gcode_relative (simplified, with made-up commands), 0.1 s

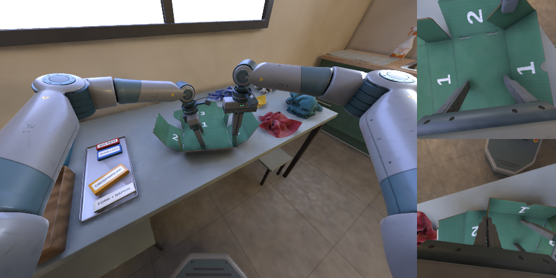R 625 -122 93, 0 0 -100, -11 99 0, 3. L 672 35 17, 3 -24 -97, -99 -12 0, 100. Base. Head 0 43. Camera 134 0 506, 73 0 -68, 0 -100 0

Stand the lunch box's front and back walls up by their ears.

T1 G91 G1 X6.1 Y0.7 Z-3.0 A0.1 B1.2 C-0.4 S4.5
T2 G91 G1 X0.0 Y0.0 Z0.0 A0.0 B0.0 C0.0 S100.1
